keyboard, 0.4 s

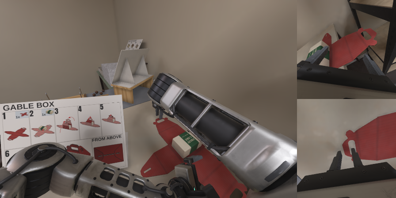R 71 415 528, 0 100 0, 50 -1 -87, 30. L 196 414 177, 78 43 45, 9 64 -76, 110. Base. Head -22 29. Camera 447, 0 48 88, 100 0 0

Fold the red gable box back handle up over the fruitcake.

R> f21 L> d20 f11 w12
